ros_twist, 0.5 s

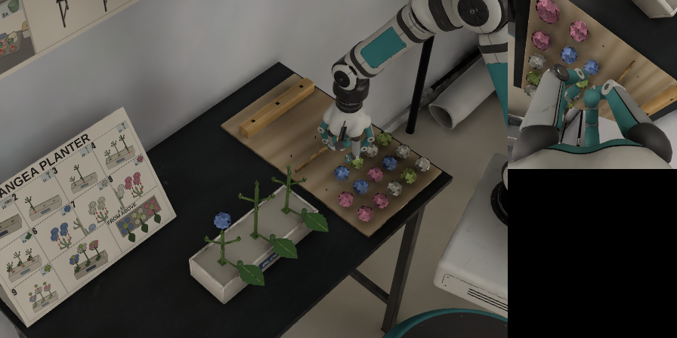R 490 -94 119, 0 0 -100, 77 -63 0, 35, tips 0 -24 147, -11 4 126, 18 25 147, 12 -18 99, -29 -10 147. Base. Camera 37 1121 1545, 32 -56 -76, -87 -49 0

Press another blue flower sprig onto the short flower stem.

twist: {linear: {x: -0.001, y: -0.002, z: -0.097}, angular: {x: 0.00, y: 0.00, z: 0.00}}
gripper: {position: 0.035}
thumb: {thumb_x: 0.000, thumb_y: 0.000, thumb_z: 0.000}
index: {index_x: 0.000, index_y: 0.000, index_z: 0.000}
middle: {middle_x: 0.000, middle_y: 0.000, middle_z: 0.000}
ring: {ring_x: 0.000, ring_y: 0.000, ring_z: 0.000}
little: {little_x: 0.000, little_y: 0.000, little_z: 0.000}
cmd_vel: {linear: {x: 0.000, y: 0.000}, angular: {z: 0.000}}
